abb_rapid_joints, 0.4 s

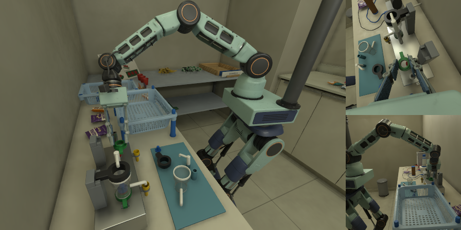R joints 13 57 26 71 -164 -59 -104, 626 180 155, -8 58 -81, 99 13 0, 34. Torso joints 362. Base. Camera 515 655 509, -15 -86 -49, -99 16 3
MoveAbsJ [13.0,57.4,26.2,71.0,-163.8,-59.0,-104.1], vmax, fine, tool0;
g_MoveTo 34.4;
Set_torso [361.9];
Set_base [0.0,0.0,0.0];

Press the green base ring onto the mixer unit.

MoveAbsJ [11.8,58.1,24.7,69.2,-162.6,-59.5,-104.7], vmax, fine, tool0;
g_MoveTo 0.0;
Set_base [-0.1,0.1,0.0];
